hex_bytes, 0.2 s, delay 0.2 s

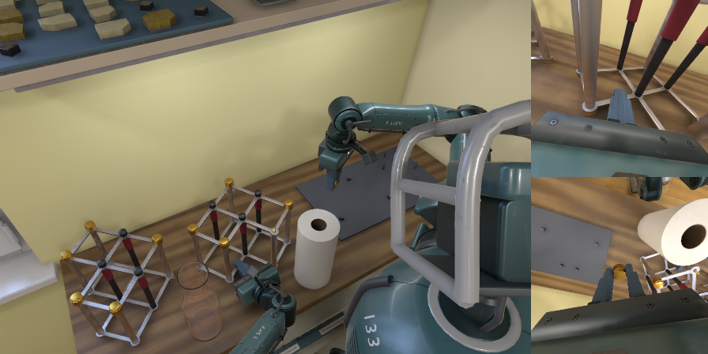R 167 672 689, -1 100 0, -54 0 -84, 23. L -82 880 579, -55 29 79, 82 0 57, 0. Base. Camera 906, -1 69 73, 100 1 0

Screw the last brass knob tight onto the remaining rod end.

6B09F87CD7FC8065C1DD3800800800800800800FFF800800800
